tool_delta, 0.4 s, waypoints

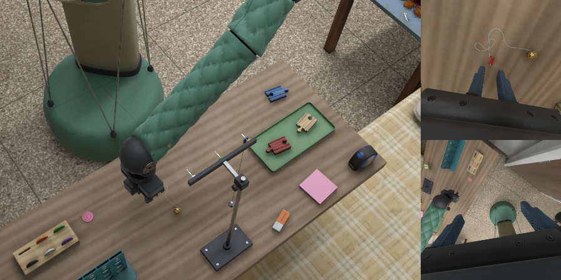R -408 733 586, 0 100 0, -99 0 13, 110. L -101 1261 579, 1 100 0, 68 0 -73, 24. Camera 1312, 5 86 51, 100 -5 0

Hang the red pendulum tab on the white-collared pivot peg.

R500500500 L500499540501500500500
